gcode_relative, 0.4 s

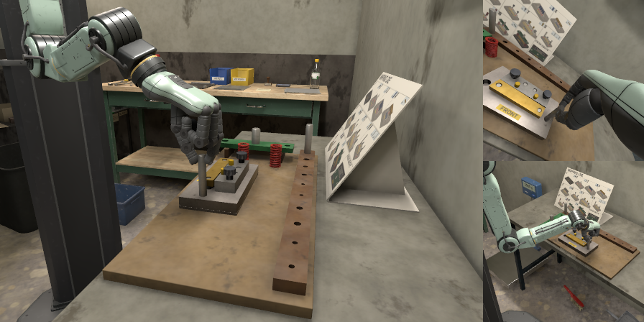R 504 276 128, 4 7 -100, 61 79 8, 2, tips 20 42 148, 21 72 150, 8 54 76, -13 52 68. Base. Camera 1065 107 321, -86 39 -33, 41 91 2

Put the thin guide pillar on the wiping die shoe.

G91 G1 X0.2 Y0.2 Z-0.3 A0.0 B0.0 C0.0 S6.1
M100 (thumb) -0.9 -8.6 1.4
M100 (index) -1.6 8.5 1.4
